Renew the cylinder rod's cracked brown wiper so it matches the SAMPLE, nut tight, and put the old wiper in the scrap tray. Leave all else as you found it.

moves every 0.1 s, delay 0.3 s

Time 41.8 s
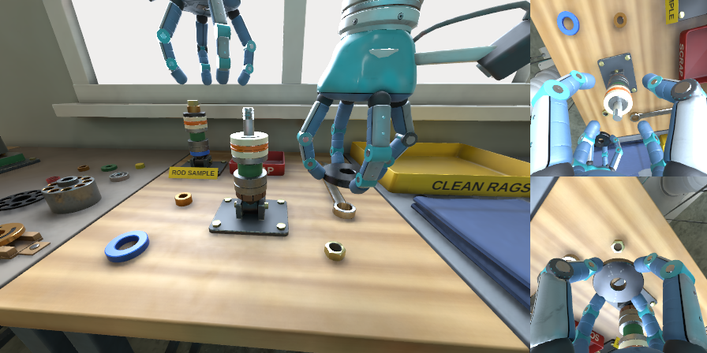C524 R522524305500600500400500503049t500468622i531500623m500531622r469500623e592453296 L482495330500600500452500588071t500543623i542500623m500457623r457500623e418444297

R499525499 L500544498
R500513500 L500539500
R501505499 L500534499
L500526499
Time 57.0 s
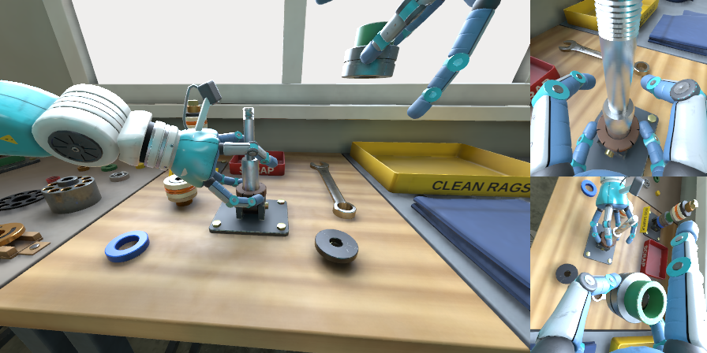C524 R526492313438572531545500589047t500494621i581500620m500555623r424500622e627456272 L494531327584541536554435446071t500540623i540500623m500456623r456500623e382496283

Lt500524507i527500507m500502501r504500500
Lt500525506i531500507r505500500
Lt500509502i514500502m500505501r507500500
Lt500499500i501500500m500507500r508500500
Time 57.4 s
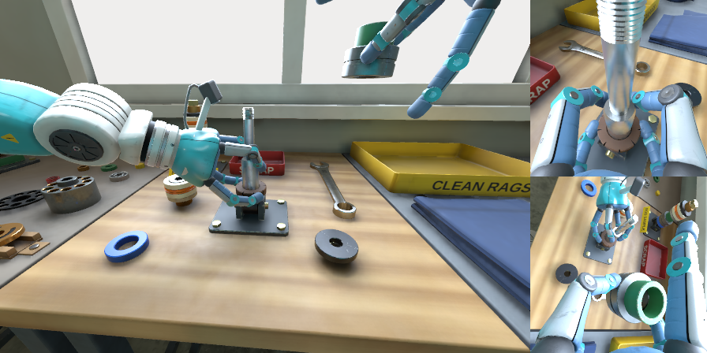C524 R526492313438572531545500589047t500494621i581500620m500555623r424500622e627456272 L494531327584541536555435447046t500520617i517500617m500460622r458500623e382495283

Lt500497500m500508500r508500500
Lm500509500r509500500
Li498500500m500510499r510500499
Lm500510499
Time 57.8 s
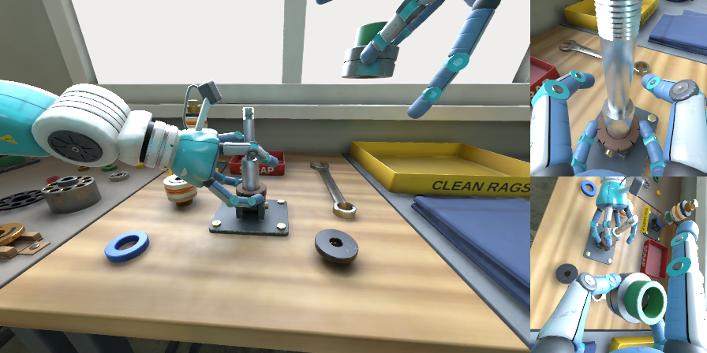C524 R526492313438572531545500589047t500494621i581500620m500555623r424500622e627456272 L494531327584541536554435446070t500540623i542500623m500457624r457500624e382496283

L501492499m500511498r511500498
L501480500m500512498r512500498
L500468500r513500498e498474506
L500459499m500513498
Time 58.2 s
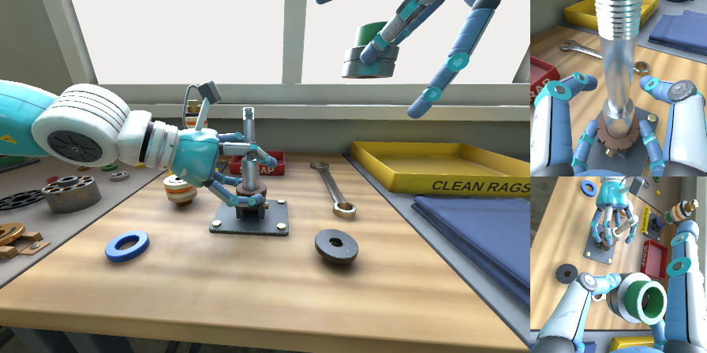C524 R526492313438572531545500589047t500494621i581500620m500555623r424500622e627456272 L494531327584541536555435447068t500539623i539500623m500457624r457500624e382495283

Rt500529475 L501455499r514500498
L500454500m500514497r515500497
L500454500
L500455499m500515497r516500497e500461500
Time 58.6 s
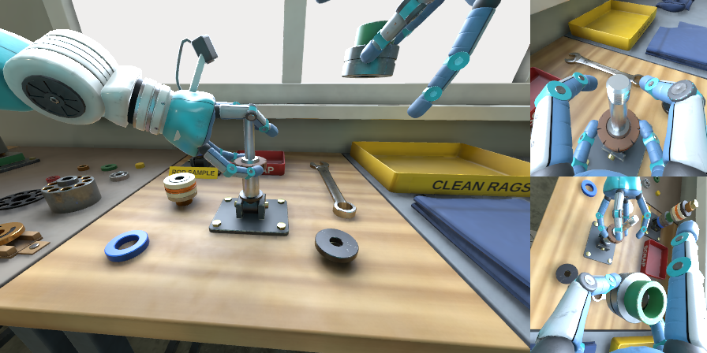C524 R526492313438572531545500589047t500494621i581500620m500555623r424500622e627456272 L494517327584541536554435447068t500539623i539500623m500458624r457500624e381486285

L501460504499498501500r516500497
L501467513499495502500m500516497r517500497
L502479527498491503500m500517496r517500496
L504489543497486505500r518500496e523490514
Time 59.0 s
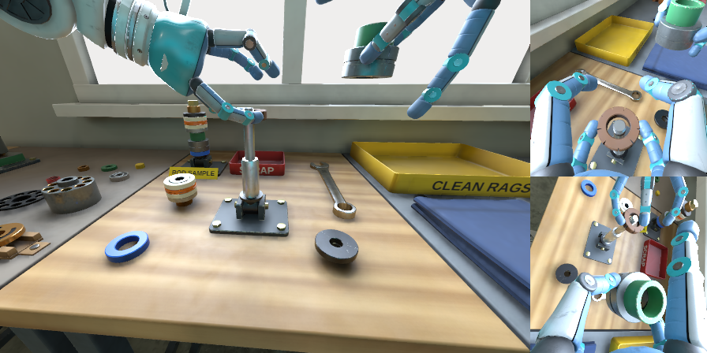C524 R526492313438572531545500589047t500494622i581500620m500554623r424500622e627456272 L494498328584541536555435447068t500539623i539500623m500458623r458500623e381471285

L505499552497483506500m500518496e530496518
L505505554496482506500r519500496e532500518
L504512552496482506500m500519496e536502518
L504521550496482506500m500520496r520500496
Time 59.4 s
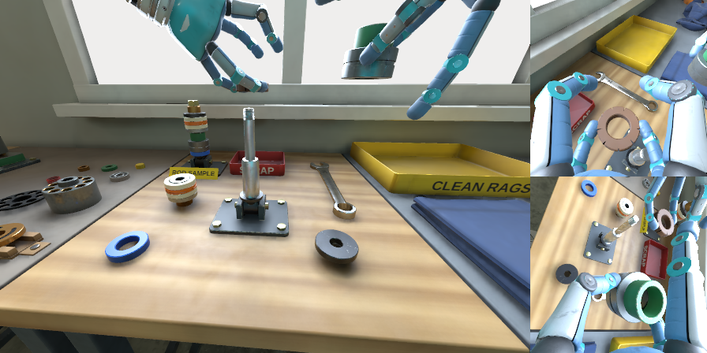C524 R526492313438572531545500589047t500494622i581500620m500554623r424500622e627456272 L495491343574547548566437459068t500539623i539500623m500458623r458500623e387462289

L504527547496483505500r520500495
L504532545495484504500m500521496r521500495
L503535543495485504500
Rm500441475 L503536542496485504500m500522495r522500495
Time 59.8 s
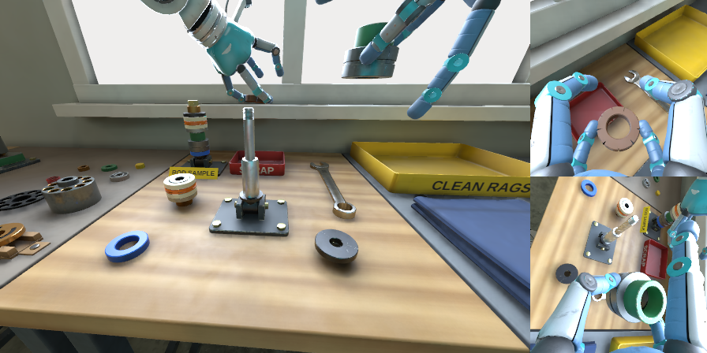C524 R526492313438572531545500589047t500494622i581500620m500554623r424500622e627456272 L496498366555557561579441483067t500539623i539500623m500458623r458500623e402463297

L504536539496486503500
L504537533496489502500m500523495
L503537524498492502500m500524495r523500494
L502535513
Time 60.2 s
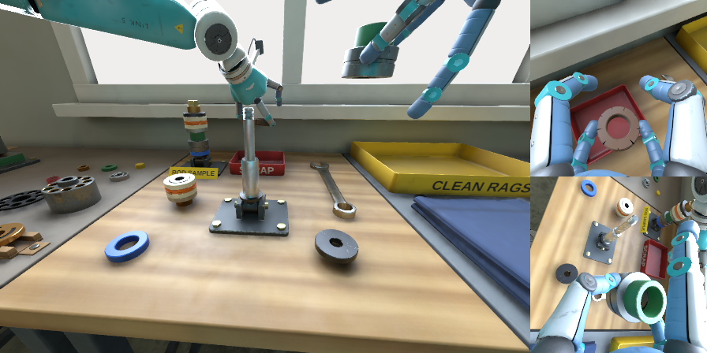C524 R526492313438572531545500589047t500494622i581500620m500554623r424500622e627456272 L497514385537564567584446505067t500539623i539500623m500458623r459500623e420471302

L502533505500499500500m500525494r524500494
L501533502
L501529501r525500494
L501521501m500526494
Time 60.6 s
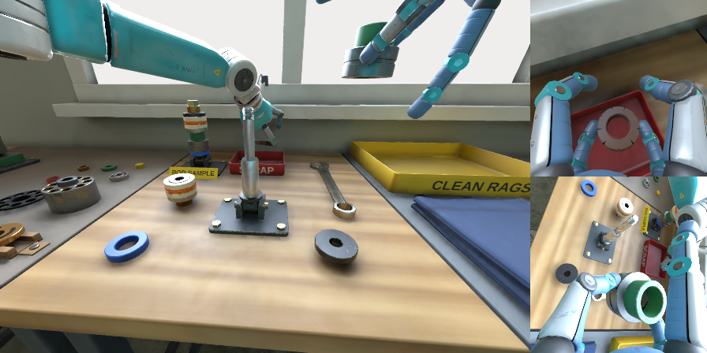C524 R526492313438572531545500589047t500494622i581500620m500554623r424500622e627456272 L498530394530567568584448515067t500539623i539500623m500458623r459500623e438481301

L500512500m500526493r526500493
Lm500527493
hold
Lm500528493r527500493
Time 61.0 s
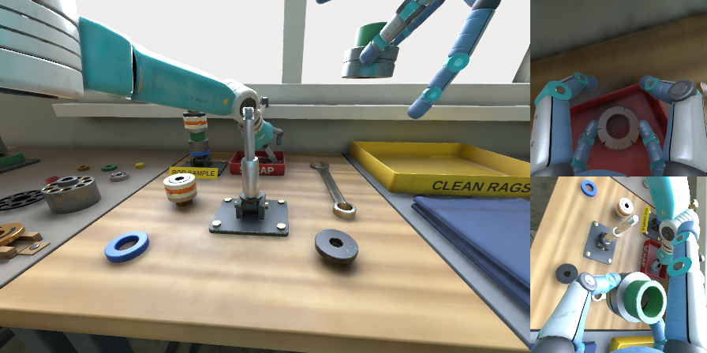C524 R526492313438572531545500589047t500494622i581500620m500554623r424500622e627456272 L499541396530567568584447515067t500539623i539500623m500458623r459500623e446489299

hold
Lt500509500i509500500m500519496r519500496
Lt500513500i513500500m500514498r513500498
Lm500512498r511500498
Lm500510499r510500499
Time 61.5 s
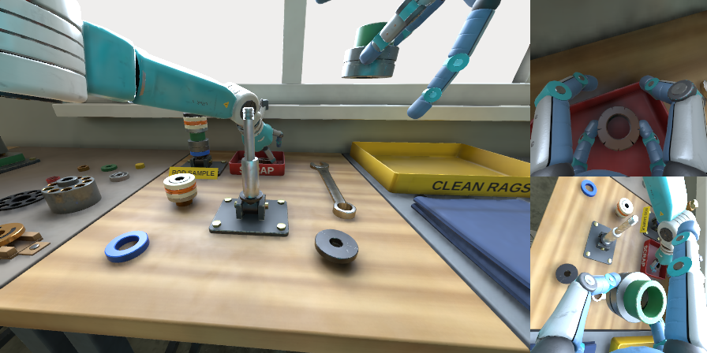C524 R526492313438572531545500589047t500494622i581500620m500554623r424500622e627456272 L499542396530567568584447515067t500539623i539500623m500459623r459500623e446490298

Lm500508499r508500499
Lm500506499r506500499
Lm500504499r505500499
Lm500503500r503500500
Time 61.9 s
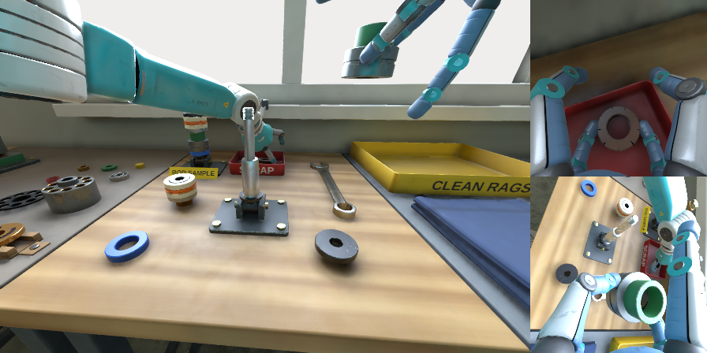C524 R526492313438572531545500589047t500494622i582500620m500554623r424500622e627456272 L499542396530567568584447515080t500552623i551500623m500458623r457500623e446490298

Rt500529475 Lm500501500r502500500
Lm500499500r500500499
Lm500498500r499500500
Lm500497500r497500500
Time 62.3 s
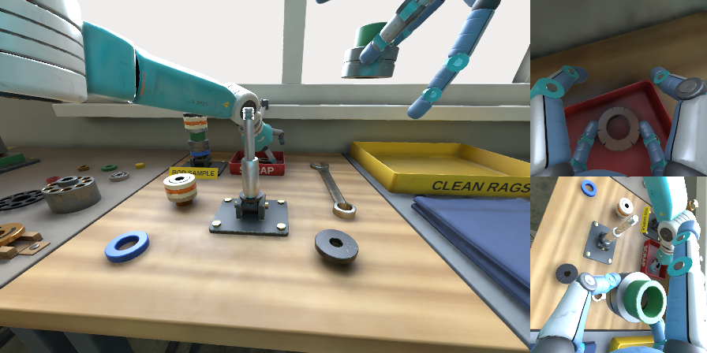C524 R526492313438572531545500589047t500494622i582500620m500554623r424500622e627456272 L499542396530567568584447515081t500552623i552500623m500457623r456500623e446490298

Lm500496500r496500501
Lm500495500r495500500
Lm500495500r495500500
Lr496500500
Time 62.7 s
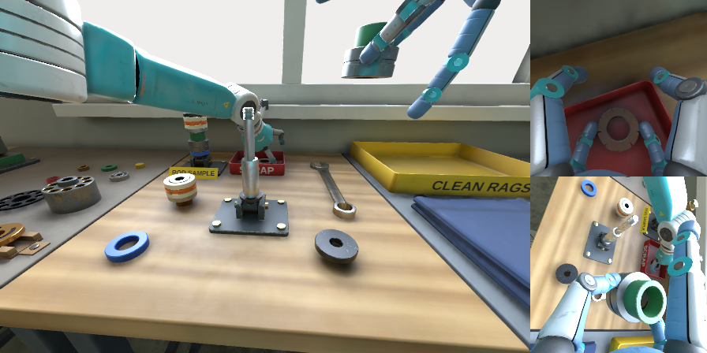C524 R526492313438572531545500589047t500494622i582500620m500554623r424500622e627456272 L499542396530567568584447515084t500552623i552500623m500454623r454500623e446490298

L500493498m500496500r497500500
L499483497
L498472495
L497464493m500500499
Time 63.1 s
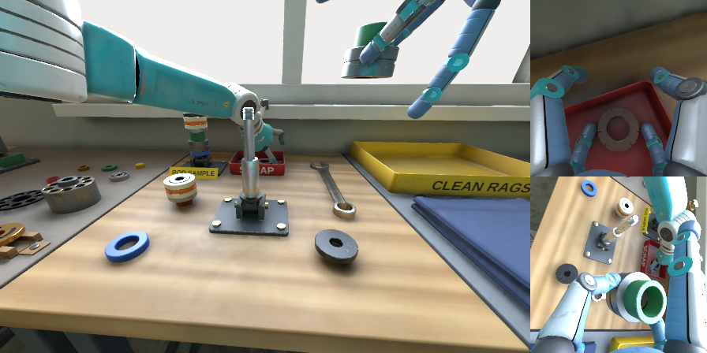C524 R526492313438572531545500589047t500494622i582500619m500554623r424500622e627456272 L499542395530567568584447515088t500552623i552500623m500450623r450500623e446490298

L494466487501502500500
L489472477502505499500
L484480467502507499500
Rt500529476 L480487458502510498500
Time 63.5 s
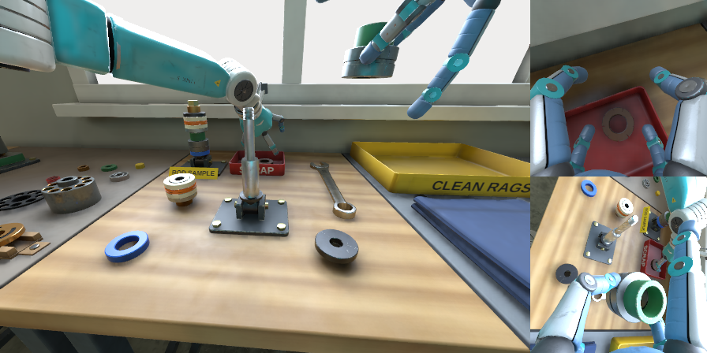C524 R526492313438572531545500589047t500494622i582500619m500554623r424500622e627456272 L498530393530567568584447515090t500552623i552500623m500448623r448500623e438483301

L479493451503512498500m500500501
L478496449503512498500
L479496449503512497500e448497482
L479496449503513497500
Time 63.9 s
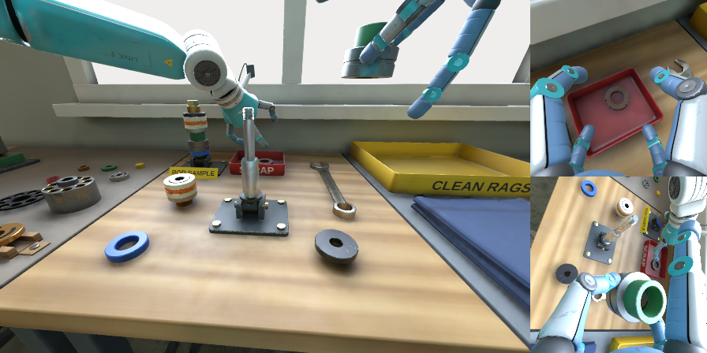C524 R526492313438572531545500589047t500493622i582500619m500554623r424500622e627456272 L491523378539564566584445503090t500552623i552500623m500448623r448500623e416476301

L478496449503513497500
L477496451503513497500
L475498451502514497500
L474498452502514496500e461490467
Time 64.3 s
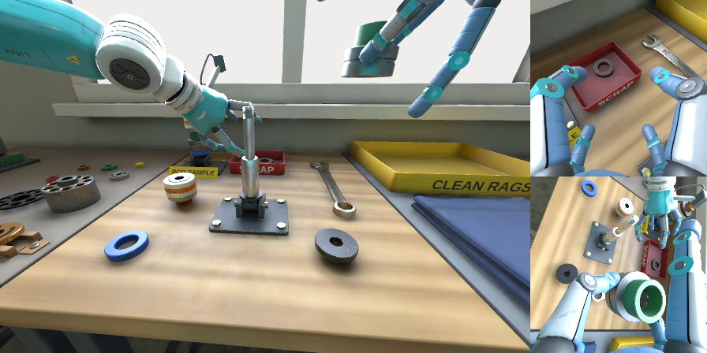C524 R526492313438572531545500589047t500493623i582500619m500554623r424500622e627456272 L482521356553559561581443485090t500552623i552500623m500448624r448500623e392474293

L472500453503515496500e463485464
L470502455503517496500
L469504458503517495500
L472503464502515495500
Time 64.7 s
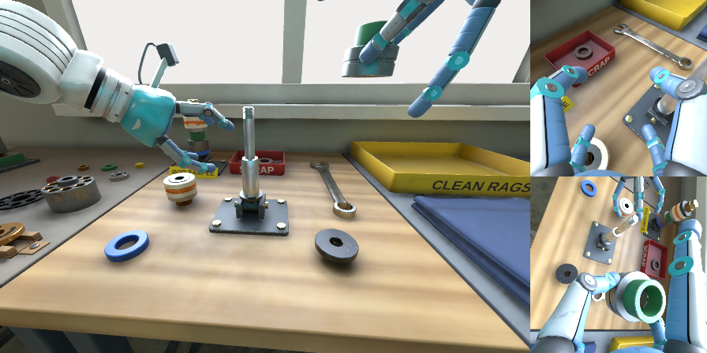C524 R526492313438572531545500589047t500493623i582500619m500554623r424500622e627456272 L471521335567553552573440467090t500552623i552500623m500448624r448500623e374473280

L475502469502514496500
L476503471502514496500
L475507469501514496500
L479513473500511496500
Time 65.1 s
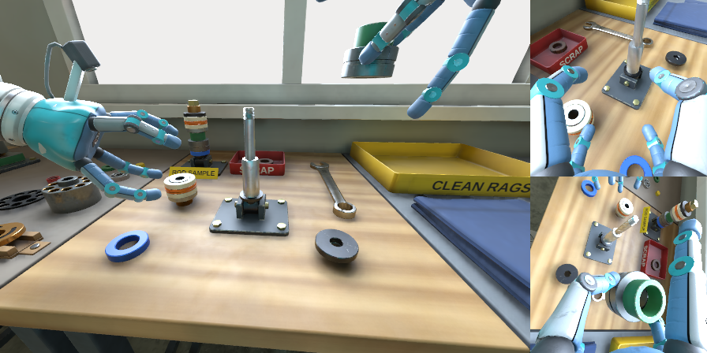C524 R526492313438572531545500589047t500493623i583500619m500554623r424500622e627456272 L459523318581546536559437449090t500552623i552500623m500448624r448500623e364463265

L489519484500507498500
L497518494
L500509498
L500501499
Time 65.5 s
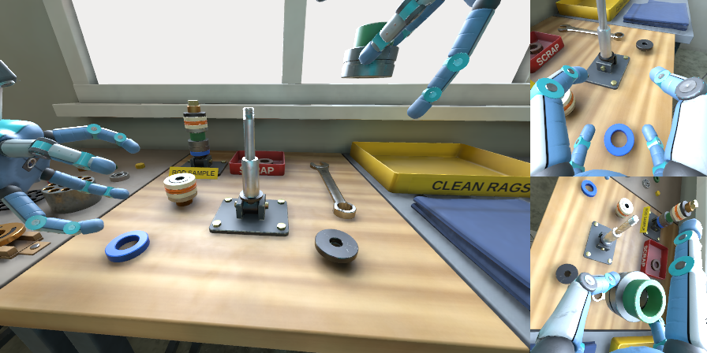C524 R526492313438572531545500589047t500493623i583500619m500554623r424500622e627456273 L450527306589541522545435439090t500552623i552500623m500448624r448500623e362454260

hold
hold
hold
hold
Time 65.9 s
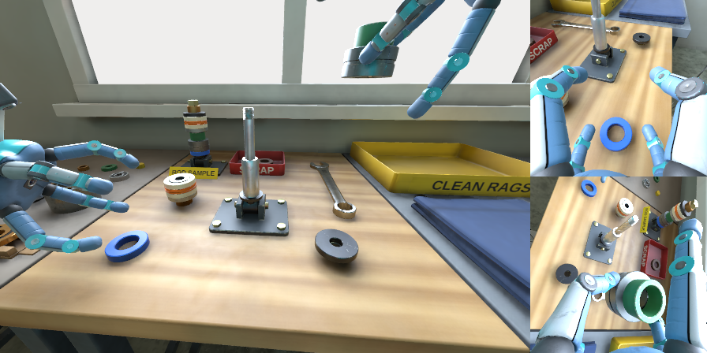C524 R526492313438572531545500589047t500493623i583500619m500554623r424500622e627456272 L449531306589541521544435438090t500552623i552500623m500448624r448500623e362457262

L500499499
hold
L500499500
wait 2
L501507500
L502516501
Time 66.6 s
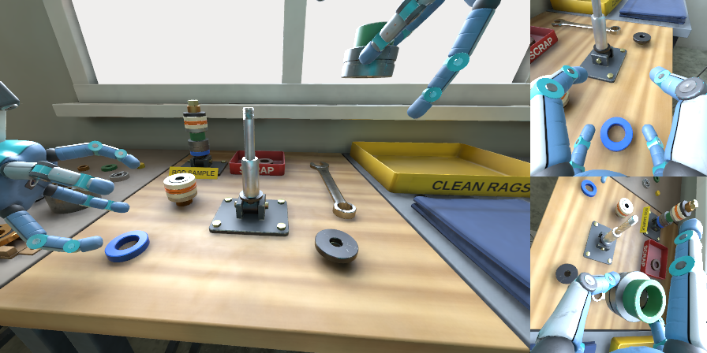C524 R526492313438572531545500589047t500493623i583500619m500554623r424500622e627456272 L449531306589541521545435438090t500552623i552500623m500448624r448500623e362457262

L503521501
L503520501
L503516501
L502512500
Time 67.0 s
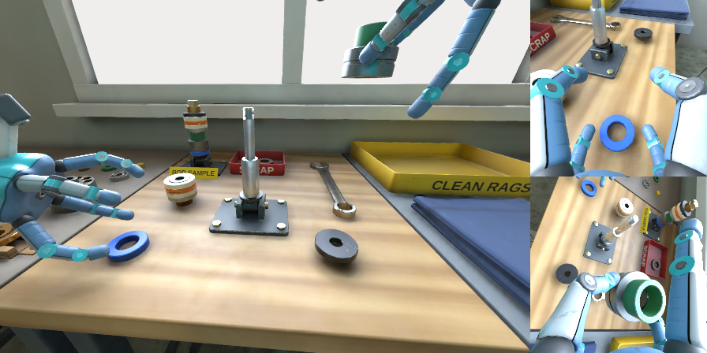C524 R526492313438572531545500589047t500493623i583500619m500554623r424500622e627456272 L450536306589541521544435438090t500552623i552500623m500448624r448500623e363460264

L502506499
hold
Lm500497500
Lr497500500
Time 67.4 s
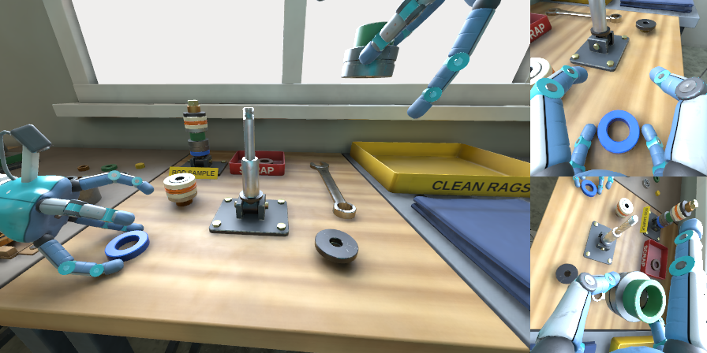C524 R526492313438572531545500589047t500493623i583500619m500554623r424500622e627456272 L451542307589540521544435438088t500552623i552500623m500450624r450500623e364467267

Lt500496500i496500500m500503500r503500500
Lt500488500i488500500m500511500r511500500
Lt500488500
Lt500491500i495500500m500505500r505500500
L500499499500500499500i495500500m500498500r499500500
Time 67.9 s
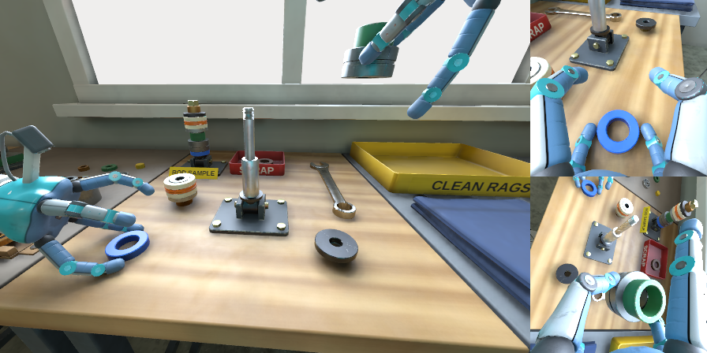C524 R526492313438572531545500589047t500493623i583500619m500554623r424500622e627456273 L451542307589541521545436438084t500550623i550500623m500452623r452500623e364467267

Lt500493499i488500498m500514498r514500498
Lt500484495i473500492m500529492r529500492
Lt500479492i468500488m500537487r537500487
L500496500t500506501i508500502m500503500r504500500
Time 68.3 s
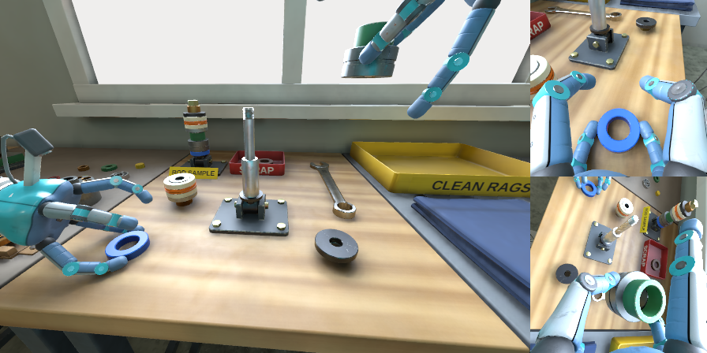C524 R526492313438572531545500589047t500493623i583500619m500554623r424500622e627456272 L451543307589540521544435438069t500539624i540500623m500456624r456500623e364467267

L500486500m500503500
L500473499m500504500r504500500
L502462500m500506499r506500499
L506454502500499500500i504500500m500507499r507500499
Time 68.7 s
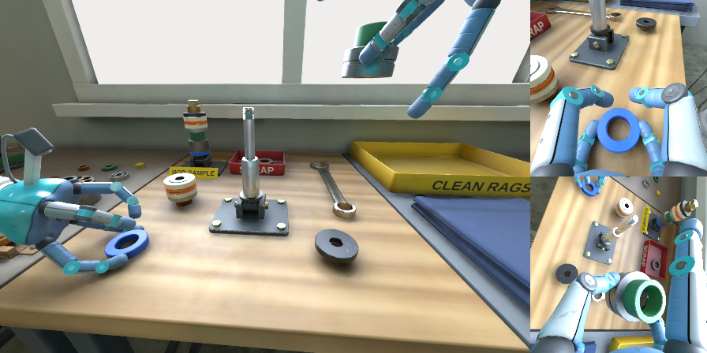C524 R526492313438572531545500589047t500493623i583500619m500554623r424500622e627456272 L451542307589540521544435438057t500529621i523500620m500458623r458500623e364467267

L512451505500498500500m500508499r508500499
L518450507500497500500m500509499r509500499
L524451510500496500500
L527451512500495500500m500510499r510500499
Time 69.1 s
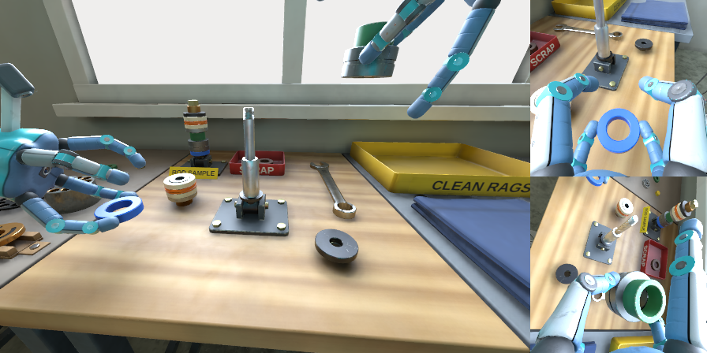C524 R526492313438572531545500589047t500493623i583500619m500554623r424500622e627456272 L453525308589541522545435439067t500538623i538500623m500457623r457500623e363457263

L530452513500495500500m500511499r511500499
L532455513500495500500m500511498
L536465515501496500500m500512498r512500499
L541475518501496500500r513500499
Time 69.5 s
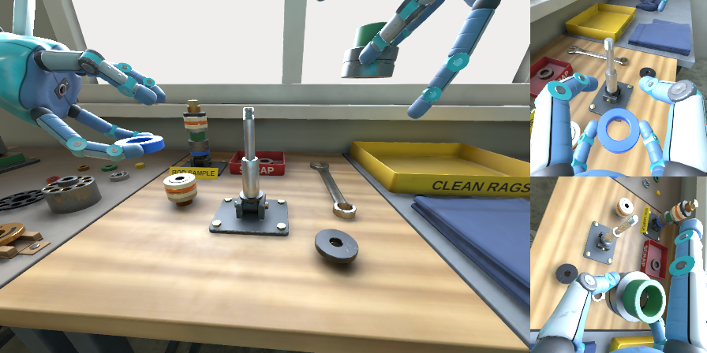C524 R526492313438572531545500589047t500493623i583500619m500554623r424500622e627456272 L464505313587541527549435442067t500538623i538500623m500458623r458500623e367445262

L544487519500496499500m500513498r513500498
L543495519500496499500r514500498
L533503515m500514498
L522506510500498500500r515500497
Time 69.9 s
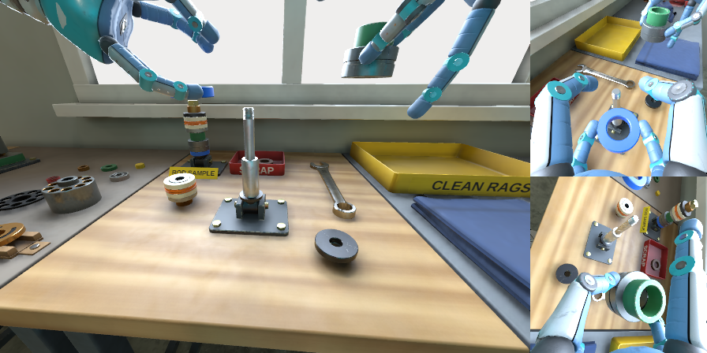C524 R526492313438572531545500589047t500493623i583500619m500554623r424500622e627456272 L480492321585541533553436445067t500538623i538500623m500458623r458500624e375440270

L511504505m500515497
Lm500516497r516500497
L500498499r516500497
L500498498m500517497r517500497
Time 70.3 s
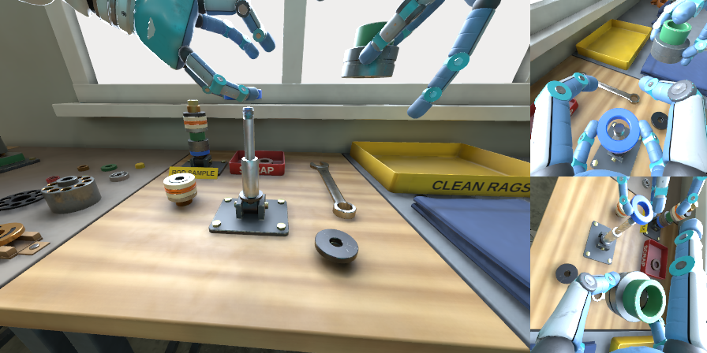C524 R526492313438572531545500589047t500493623i583500619m500554623r424500622e627456272 L493493327584541536554435447067t500538623i538500623m500458623r458500624e383450283

hold
L500500498m500518497r518500496
L500507498501500500500
L501517498m500519496r519500496
L501528498
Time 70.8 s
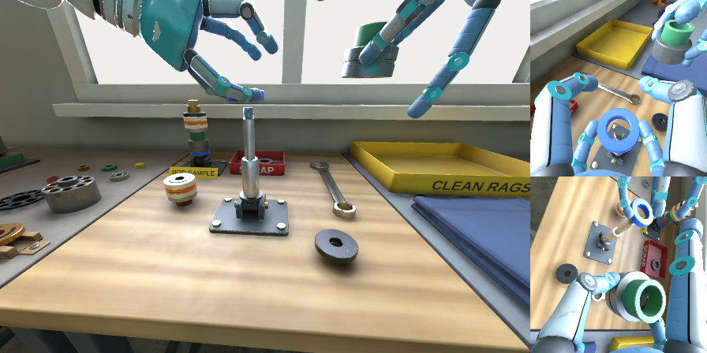C524 R526492313438572531545500589047t500493623i583500619m500554623r424500622e627456272 L494494327584541536554435447067t500538623i538500623m500458623r458500624e383451284

L500535499m500520496r519500496
L500533499r520500495
L500527499m500521496
L500515498m500522495r521500495
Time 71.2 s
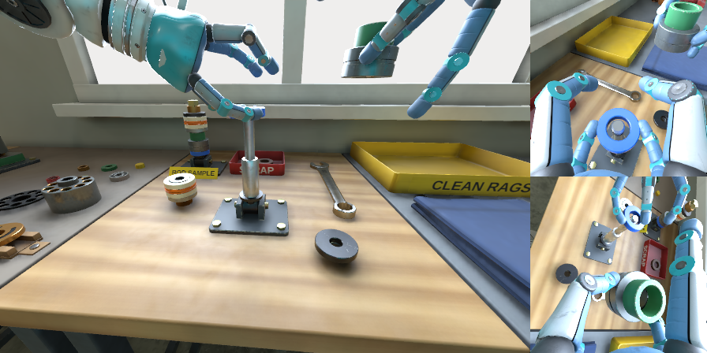C524 R526492313438572531545500589047t500493623i583500619m500554623r424500622e627456272 L494501327584541536554435446067t500538623i538500623m500458623r459500623e382461286

L500504499
L500499499m500523495r521500495
hold
Lm500524495r522500495
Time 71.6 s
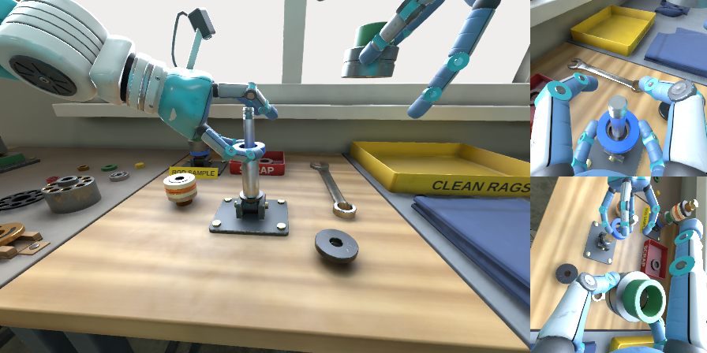C524 R526492313438572531545500589047t500493623i583500619m500554623r424500622e627456272 L494513327584541536554435446067t500538623i538500623m500458623r459500623e382473286

L500501499m500524494
L501503499r523500494
L501504499m500525494e501511500
L500503499e499510499
L500504499m500526493r524500494
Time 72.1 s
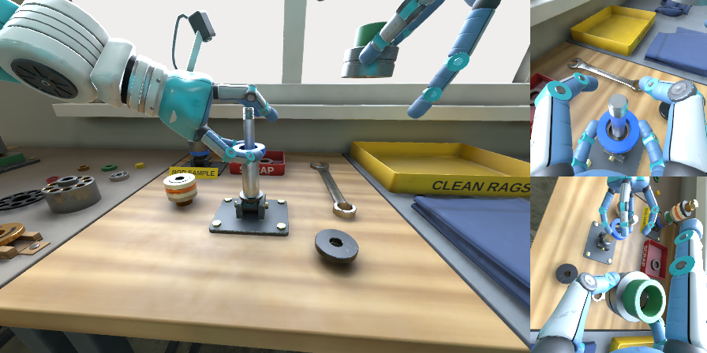C524 R526492313438572531545500589047t500493623i583500619m500554623r424500622e627456272 L494514327584541536554435446066t500538623i538500623m500458623r459500623e382474286

L500506499
L500512498m500527493
L500518498r525500493
L500524498e501528496
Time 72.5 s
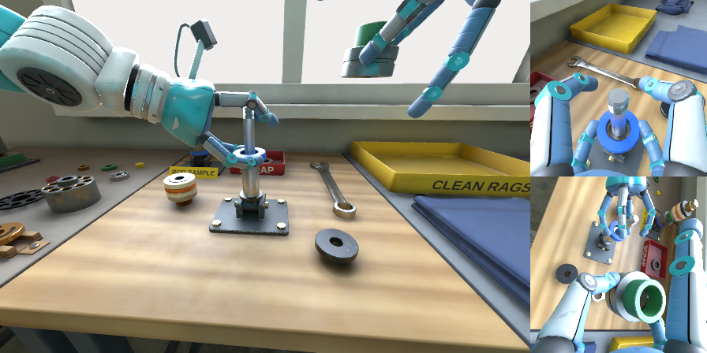C524 R526492313438572531545500589047t500493623i583500619m500554623r424500622e627456272 L494516327584541536554435446066t500538623i538500623m500459623r459500623e382477286

L500527498m500528492e502531495
L499521498r526500493e502525495
L500513498m500529492e500517496
L500506498e500508498
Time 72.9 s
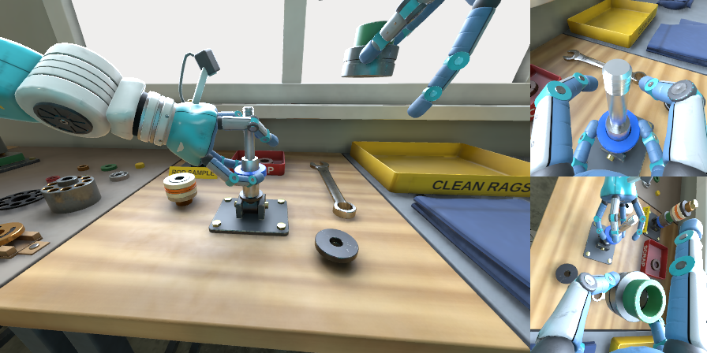C524 R526492313438572531545500589047t500493623i583500619m500554623r424500622e627456272 L494524327584541536554435446066t500538623i538500623m500459623r459500623e382486285

Lr527500492e500503499
Lm500530491
hold
Lt500505500i505500500m500526493r523500494
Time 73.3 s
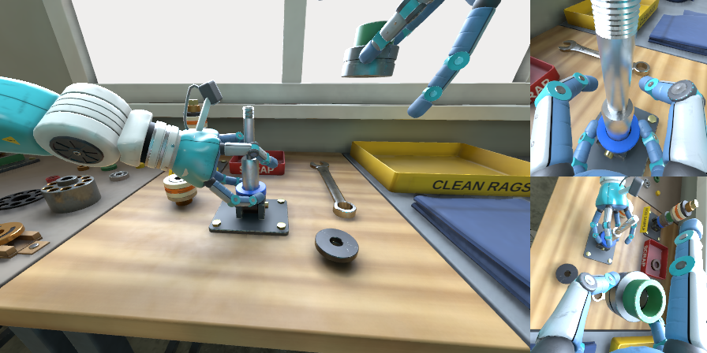C524 R526492313438572531545500589047t500493623i583500619m500554623r424500622e627456272 L494531327584540536554436446066t500538623i538500623m500459623r459500623e383493284

Lt500513500i513500500m500518496r515500497
Lm500516497r513500498
Lt500508500i509500500m500514497r511500498
Lm500512498r509500499
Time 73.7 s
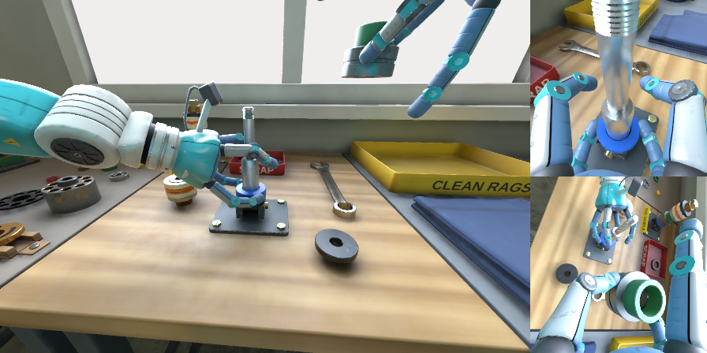C524 R526492313438572531545500589047t500493623i583500619m500554623r424500622e627456272 L494531327584540537554436446069t500541623i541500623m500459623r459500623e383494284

Lm500511498r507500499
Lm500509498r505500499
Lm500507499r504500499
Lm500505499r502500500
Lm500504500r501500500
Lm500502500r499500500
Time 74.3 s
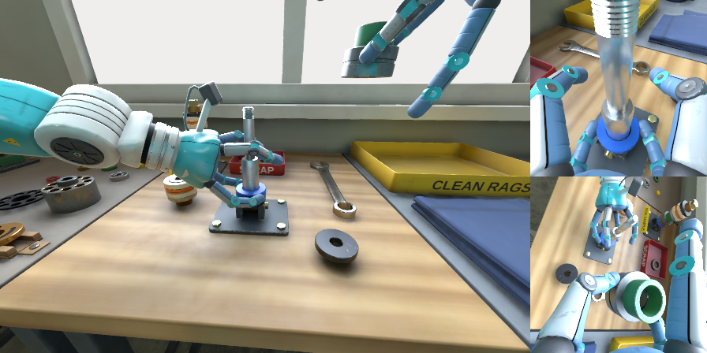C524 R526492313438572531545500589047t500493623i583500619m500554623r424500622e627456272 L494531327584540537554436446080t500551623i551500623m500458623r458500623e383493284

Lm500501500r497500500
Lm500499500r496500500
Lm500498500r495500500
Lm500496500r495500500
Lm500496500r495500500
Lm500495500
Lm500496500
L498497499m500496500
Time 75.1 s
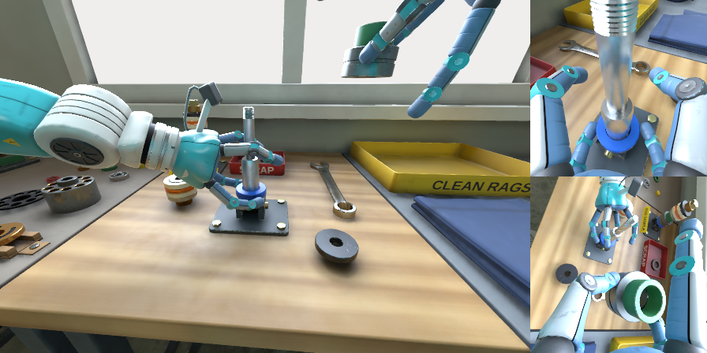C524 R526492313438572531545500589047t500493623i583500619m500554623r424500622e627456272 L494531327584540536554436446083t500551623i551500623m500454623r452500623e383494284

R497498499 L491491496
R493498500 L483485492
R488498501 L475480489
R484498502 L471477487499500500500
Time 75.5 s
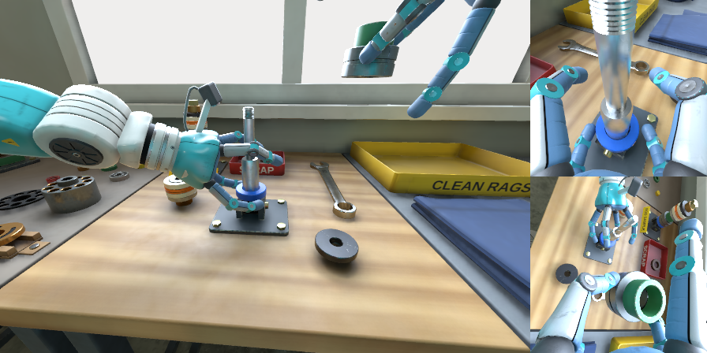C524 R526492313438572531545500589047t500493623i583500619m500554623r424500622e627456272 L494531327584541536554435447088t500551623i551500623m500450623r449500623e383493284

R482498503 L468476487495497501500
R482499503 L468479488488493503500
R482499502 L470486491477486505500
R482499502 L473491494468478507500
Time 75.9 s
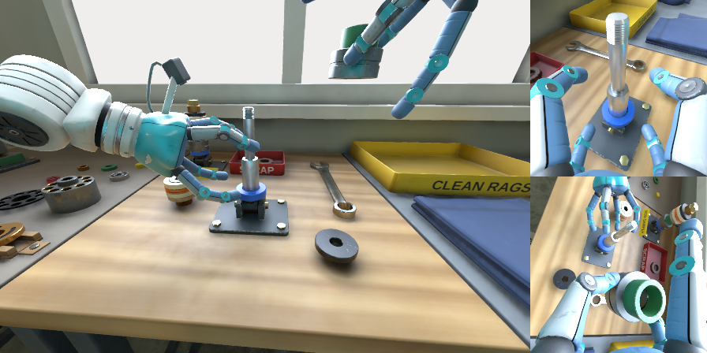C524 R521492314438572531545500589047t500493623i583500619m500553623r424500622e623457277 L484524323584541536555435447089t500551623i551500623m500448623r449500623e374484278

R482499503 L474495496464472509500e500466497
R482499503 L475496497465469509500e505471501
R482499502 L478497501467467508500e510479506
R482499502 L481500504468465508500e513486511
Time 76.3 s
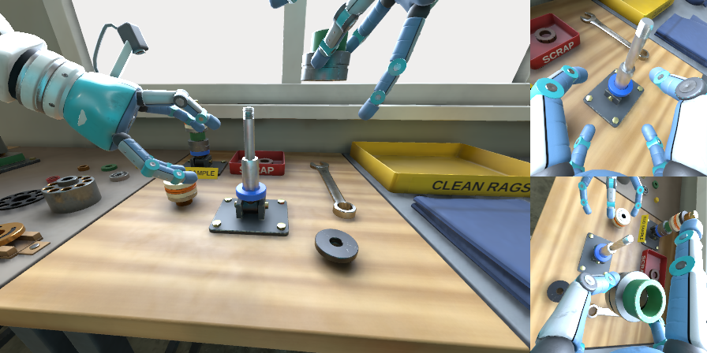C524 R513493316438572531545500589047t500493623i583500619m500553623r424500622e617457283 L471518319573558537567428482089t500551623i551500623m500448623r449500623e368468272

R482498503 L486501509470462508500e516488516
R482499503 L490503513474460507500
R483499502 L494504517477459507500
R482498502 L497506521478457508500
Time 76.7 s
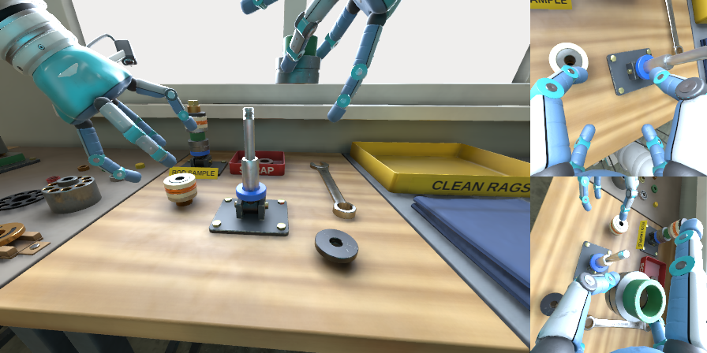C524 R505493317438572531545500589047t500493623i583500619m500553623r424500622e609458289 L460518320547583530566444551089t500551623i551500623m500448623r449500623e371458274

R482498503 L499508524480456508500
R483499503e483498508 L500509524483456509500e537499524
R486502501e486500506 L500510522486459509500
R489504500e488502505 L501511520489463509500
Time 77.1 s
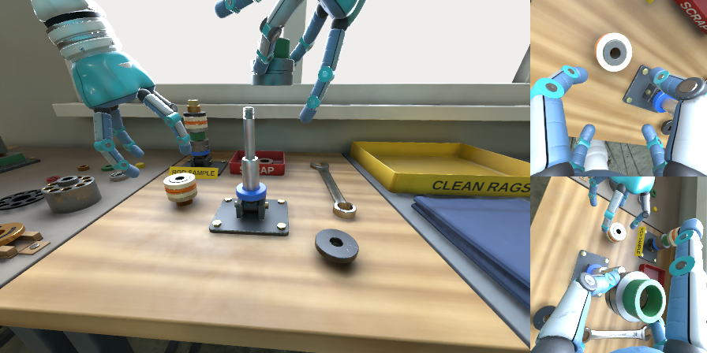C524 R497494319438572531545500589047t500493623i583500619m500553623r424500622e602458293 L457521327523596518523477595089t500551623i551500623m500448623r449500623e382456284

R494506500e494503503 L501516513493474507500
R498506499 L500519506497487504500
L499513502500495502500
R500499498
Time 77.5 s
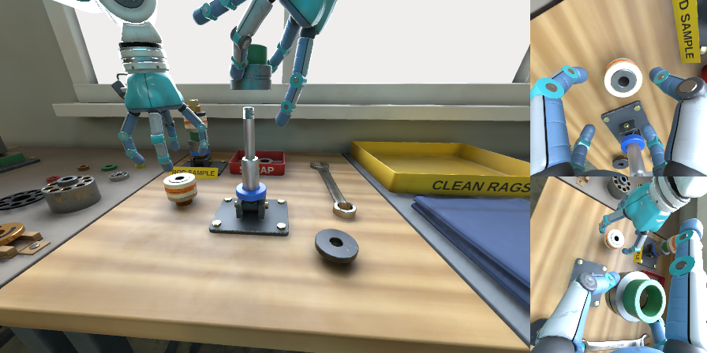C524 R491496320438572531545500589047t500493623i583500619m500553623r424500622e595458296 L456526337504600503464499593089t500551623i551500623m500448623r449500623e397457294

L501499499
hold
hold
hold
